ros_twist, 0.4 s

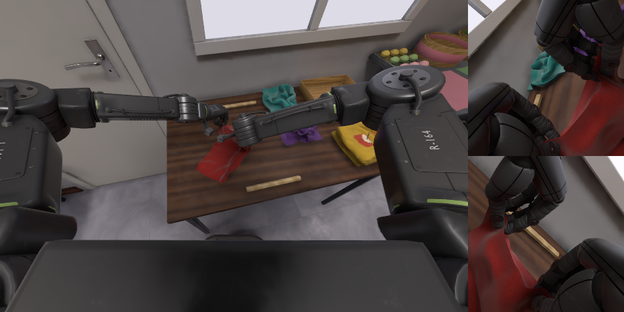R 520 -35 879, 19 -10 -98, 98 4 19, 0, tips 13 36 103, 18 46 105, 3 45 105, -10 40 102, -23 42 92. L 563 46 878, 20 -10 -98, -69 69 -21, 0, tips 12 -35 103, 17 -46 105, 3 -45 105, -10 -40 103, -23 -42 92. Base. Head 0 58. Camera 123 0 1341, 53 0 -85, 0 -100 0

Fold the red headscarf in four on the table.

right_twist: {linear: {x: -0.080, y: 0.049, z: -0.032}, angular: {x: -0.06, y: -0.11, z: 0.01}}
right_gripper: {position: 0.000}
right_thumb: {thumb_x: 0.000, thumb_y: 0.000, thumb_z: 0.000}
right_index: {index_x: 0.000, index_y: 0.000, index_z: 0.000}
right_middle: {middle_x: 0.000, middle_y: 0.000, middle_z: 0.000}
right_ring: {ring_x: 0.000, ring_y: 0.000, ring_z: 0.000}
right_little: {little_x: 0.000, little_y: 0.000, little_z: 0.000}
left_twist: {linear: {x: -0.079, y: 0.046, z: -0.033}, angular: {x: -0.06, y: -0.11, z: -0.01}}
left_gripper: {position: 0.000}
left_thumb: {thumb_x: 0.000, thumb_y: 0.000, thumb_z: 0.000}
left_index: {index_x: 0.000, index_y: 0.000, index_z: 0.000}
left_middle: {middle_x: 0.000, middle_y: 0.000, middle_z: 0.000}
left_ring: {ring_x: 0.000, ring_y: 0.000, ring_z: 0.000}
left_little: {little_x: 0.000, little_y: 0.000, little_z: 0.000}
cmd_vel: {linear: {x: 0.000, y: 0.000}, angular: {z: 0.000}}
head: {pan: 0.00, tilt: 0.00}
